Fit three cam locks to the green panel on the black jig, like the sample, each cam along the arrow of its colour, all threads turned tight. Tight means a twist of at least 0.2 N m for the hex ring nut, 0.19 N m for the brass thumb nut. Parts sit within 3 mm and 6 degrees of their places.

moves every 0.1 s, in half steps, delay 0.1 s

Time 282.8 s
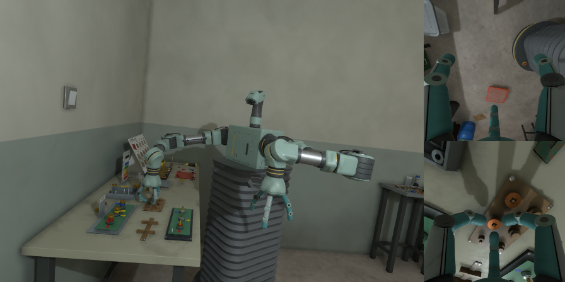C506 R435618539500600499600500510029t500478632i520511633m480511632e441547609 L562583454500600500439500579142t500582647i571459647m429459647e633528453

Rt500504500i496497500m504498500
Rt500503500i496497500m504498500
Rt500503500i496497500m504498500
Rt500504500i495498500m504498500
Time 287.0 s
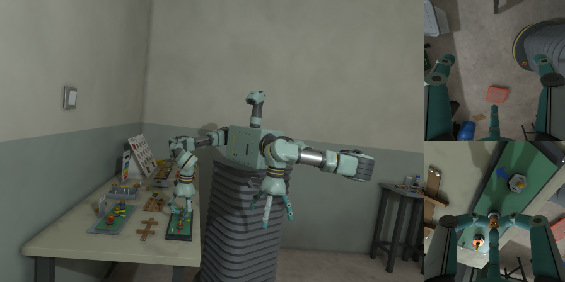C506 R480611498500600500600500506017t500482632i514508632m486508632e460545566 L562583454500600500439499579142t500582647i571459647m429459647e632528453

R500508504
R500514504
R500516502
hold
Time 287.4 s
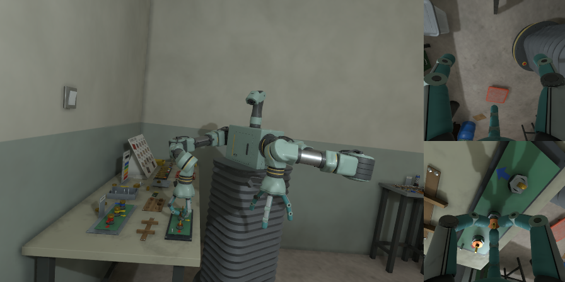C506 R480612499500600500600500507017t500483632i514507632m485508632e460546566 L562583454500600500439499579142t500582647i571459647m429459647e632528453

hold
hold
hold
hold
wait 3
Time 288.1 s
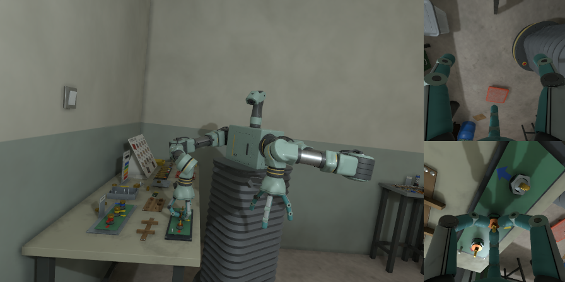C506 R480614498500600500600500507017t500483632i514507632m486508632e461547566 L562583454500600500439499579142t500582647i571459647m429459647e632528453

Rt500501499i499499499m502499499
Rt500499500i499500500m501500500
Rt500498500i501501500m499501500
Rt500497500i503502500m497501500
Rt500496500i504502500m496502500
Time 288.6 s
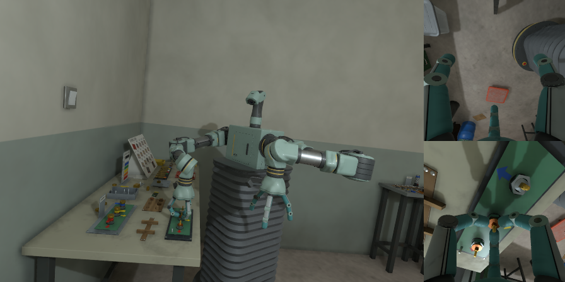C506 R480614498500600500600500507018t500481632i515508632m485508632e461547566 L562583454500600500439499579142t500582647i571459647m429459647e632528453

Rt500495500i506504500m494503500
Rm495503500
hold
hold
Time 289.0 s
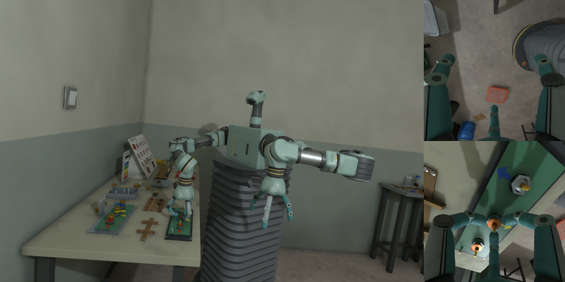C506 R480614498500600500600500507031t500476632i520511632m480511632e461547566 L562583454500600500439499579142t500582647i571459647m429459647e632528453

hold
R500486504
R500466504e498486498
R490442515e487474507
R472426535e469460529
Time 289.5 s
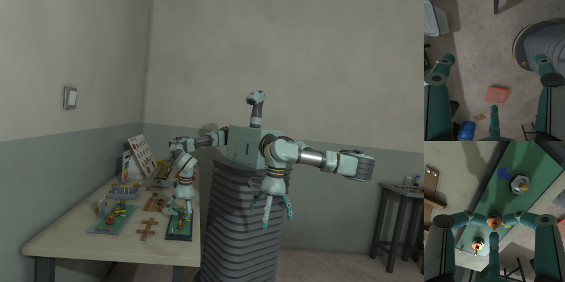C506 R480612499500600500600500507032t500476632i521512632m479512632e460546566 L562583454500600500439499579142t500582647i571459647m429459647e632528453

R447434563500498500500
R422458590
R408484609
R401496616
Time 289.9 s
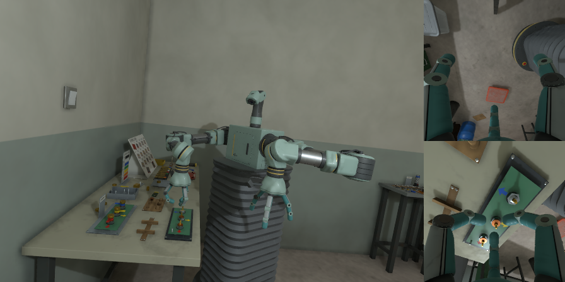C506 R472601507500600500600500508032t500476632i521512632m479512632e452539576 L562583454500600500439499579142t500582647i571459647m429459647e632528453

R401498616500498498500
R403498616
R403498614500498500500
R403498616
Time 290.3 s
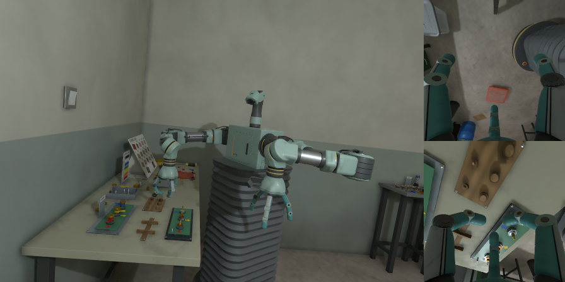C506 R455601528501600499600500509032t500476632i521512632m479512632e442538598 L562583454500600500439499579142t500582647i571459647m429459647e633528453

R406506608
R415520597500498500500
R438534574
R465542542
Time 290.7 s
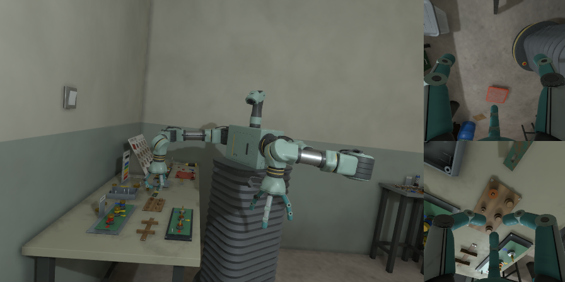C506 R438602547500600499600500509032t500476632i521512632m479512632e438537618 L562583454500600500439499579142t500582647i571459647m429459647e633528453

R488536517
R500522504
hold
hold
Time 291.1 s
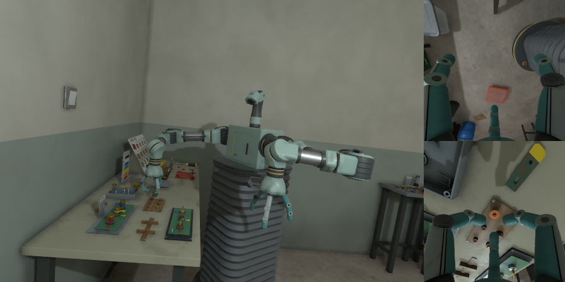C506 R434609552500600500600500510032t500476632i521512632m479512632e439540623 L562583454500600500439499579142t500582647i571459647m429459647e633528453

hold
hold
R502518502502500500500
R502538502
R502548502
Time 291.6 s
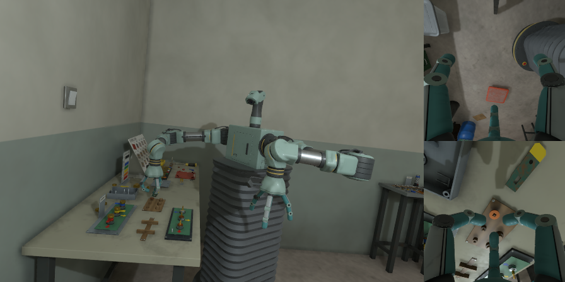C506 R434611552500600500600500510032t500476632i521512632m479512632e439542622 L562583454500600500439500579142t500582647i571459647m429459647e633528453

R500540502
R500524502
R502510502
hold
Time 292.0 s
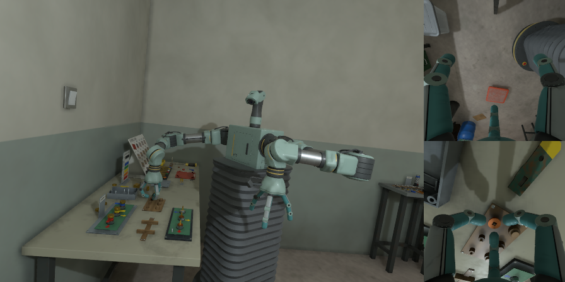C506 R434617552500600501600500510032t500476632i521512632m479512632e439545622 L562583454500600500439499579142t500582647i571459647m429459647e633528453

hold
Rt500504500i497498500m504498500
Rt500505500i496498500
Ri496498500m504498500
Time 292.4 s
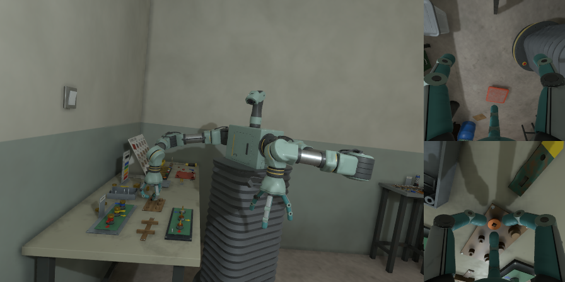C506 R434618552500600501600500510029t500478632i520511632m480511632e439545621 L562583454500600500439499579142t500582647i571459647m429459647e633528453

Rt500503500i496498500m504498500
Rt500503500i496498500m504498500
Ri496498500m504498500
Rt500503500i496498500m504498500
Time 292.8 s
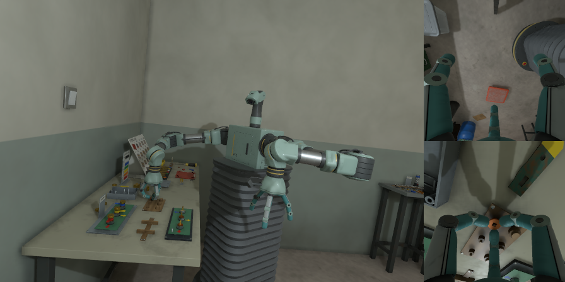C506 R434618552500600501600500510018t500483632i515508632m485508632e439545621 L562583454500600500439499579142t500582647i571459647m429459647e633528453

Rt500501500i500500501m501500500
Rt500501499i498499498m502499498
Rt500502498i496497497m504498497
R502496504
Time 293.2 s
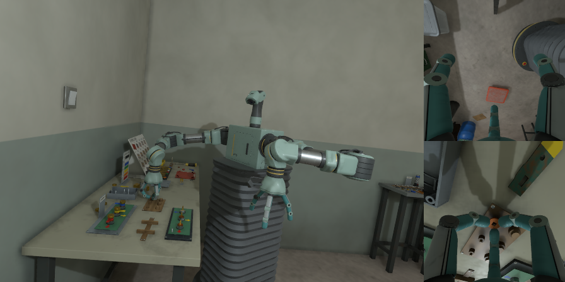C506 R434617552500600501600500510017t500483632i514508632m486508632e439545621 L562583454500600500439499579142t500582647i571459647m429459647e633528453

R502478502t500503498i495497497
R502454500m504497498
R513420491
R530406481
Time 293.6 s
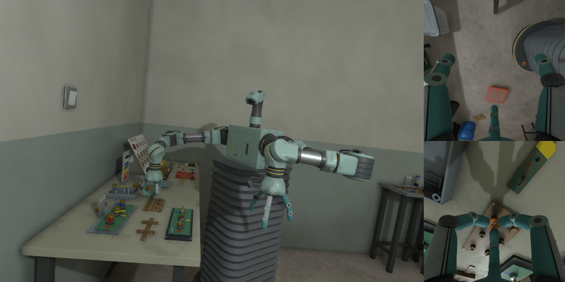C506 R434613552500600501600500510017t500483632i514508632m486508632e439544622 L562583454500600500439500579142t500582647i571459647m429459647e633528453

R563424455
R592458432
R614486416500500500500
R618496412
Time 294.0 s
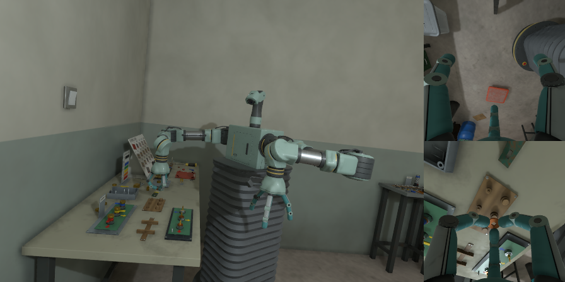C506 R448601541500600501600500510017t500483632i514508632m486508633e439537611 L562583454500600500439500579142t500582647i571459647m429459647e633528453

R620498412498502500500
R620498414
R614500418
R601506426
